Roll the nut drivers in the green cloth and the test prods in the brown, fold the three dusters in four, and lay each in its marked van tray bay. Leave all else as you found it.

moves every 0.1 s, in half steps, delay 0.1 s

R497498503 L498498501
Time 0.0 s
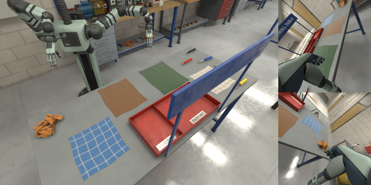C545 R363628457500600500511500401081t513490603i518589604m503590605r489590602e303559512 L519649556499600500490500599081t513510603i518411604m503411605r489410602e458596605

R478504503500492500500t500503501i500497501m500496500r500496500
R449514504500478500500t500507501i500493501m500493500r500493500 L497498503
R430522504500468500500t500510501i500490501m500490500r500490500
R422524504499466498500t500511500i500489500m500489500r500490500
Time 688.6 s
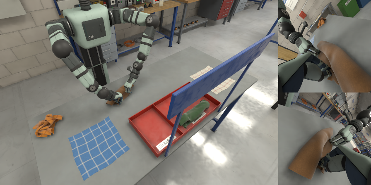C545 R462685415501600499563500578000t510539603i517537604m504542606r489539603e409581409 L480684440498600497559503580000t512468605i518458605m504458605r489462602e521580494

R494490502503502495500 L499492503495500497500
R496486501502502493500 L499490503493500498500
R499482503502500493500 L499488503493500498500
R499482503502500493500 L499488503495500497500
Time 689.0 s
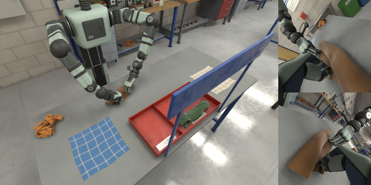C545 R462683415505600501563496577000t511541603i518537604m504541606r489539603e407580408 L480682440499600493560506580000t512468605i518458605m504458605r489462602e522580495

R498484501502500493500 L499490503496500499500
hold
hold
Rt503503499i499500500m500498499r500504500
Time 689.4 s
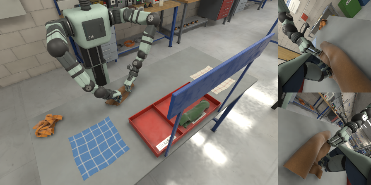C545 R462681415508600502563493577000t511541603i518537604m504541606r489539603e405579407 L480681440500600491560507580000t512468605i518458605m504458605r489462602e522579496

Rt502500500i501502501m499499500
Rt501498500i501502501m499500500
Rt501497500i501502501r500501500
R497498503t501497500m500500499
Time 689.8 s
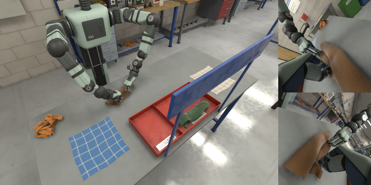C545 R462681415508600502563493577000t510539603i519540605m503543606r489542602e405579407 L480681440500600491560507580000t512468605i518458605m504458605r489462602e522579496

Rt501499500i501501500
Rt501500500i501500500
Rm500499500
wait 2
R498496501499500503500t500496500i501504501m499503500r500503500 L500502500
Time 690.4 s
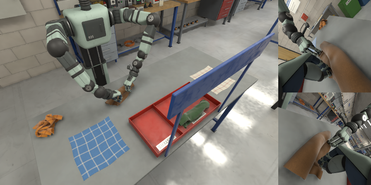C545 R462681415508600502563493577000t510538602i519540605m502543606r489542602e405578407 L480681440500600491560507580000t512468605i518458605m504458605r489462602e522579496

R497492499498500507500t500486502i502513503m499511501r500512501 L500506500499500498500
R499488496497500509500t500476501i501523502m498521502r499520500 L499508503
R498488494497500511500t501478501i501526502m500517500r500517500 L499508503
R499492496i499516499m501511499r501509499
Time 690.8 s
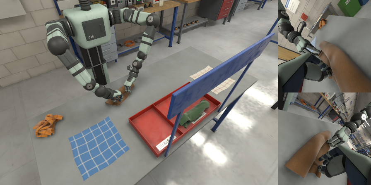C545 R461679414501600500564499577027t511519604i521558608m501560608r489559603e407576408 L480683440500600491560507580000t512468605i518458605m504458605r489462602e522580496

R498496501499500503500m502506498r501506499
Rt501498500i498501498
Rr500503500
hold
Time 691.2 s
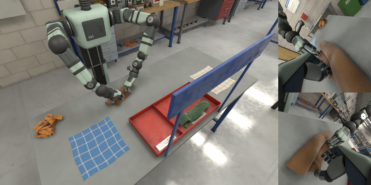C545 R461679413500600500564500577039t512513604i519565605m503566606r490565602e408575409 L480683440500600491560507580000t512468605i518458605m504458605r489462602e522580495

hold
Rt501501501i499500500m500499500
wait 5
R503504503500498500500
R508508506500496500500
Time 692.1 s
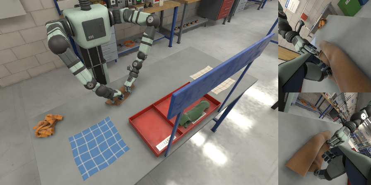C545 R462679414500600500563500578038t512514605i518565605m503565606r490565602e408576409 L480683440500600491560507580000t512468605i518458605m504458605r489462602e522580496

R508510506500496500500
R508512506500496500500
R506512504
R501510504500498500500
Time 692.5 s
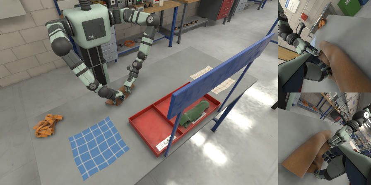C545 R464682414500600500561500579038t512514605i518565605m503565606r490565602e410578410 L480683440500600491560507580000t512468605i518458605m504458605r489462602e522580496

R497512503
R498512501
R498506501
hold
